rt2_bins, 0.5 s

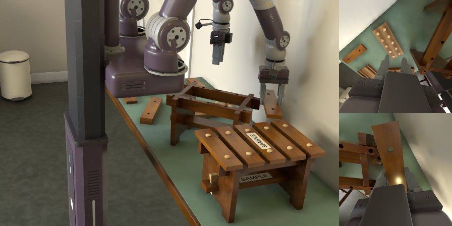R 476 -138 209, 5 0 -100, 91 -40 4, 49. L 421 186 254, 0 0 -100, -69 -72 0, 34. Base. Camera -400 -1426 842, 33 85 -42, 94 -34 5

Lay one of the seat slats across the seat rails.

0 61 176 130 127 134 71 148 114 154 129 128 128 128 163 128 128 128
